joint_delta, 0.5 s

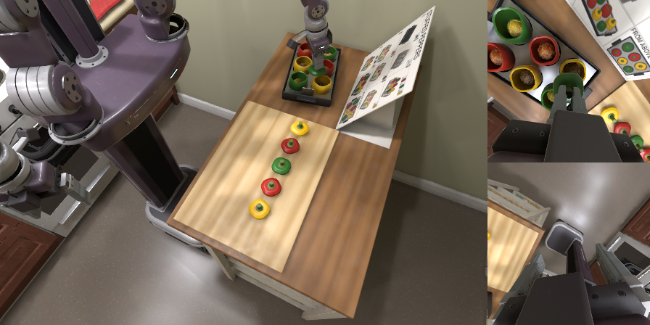R joints 61 -19 32 134 0 33 -13, 158 -360 316, 1 -1 -100, -74 -67 0, 94. L joints 33 53 8 92 -2 15 7, 465 451 148, 16 12 -98, 61 -79 1, 12. Torso joints 888. Base. Camera 628 -365 846, -27 42 -86, 89 45 -6

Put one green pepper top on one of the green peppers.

R499500500500499500502500 L622644428272531655404498 B500500500
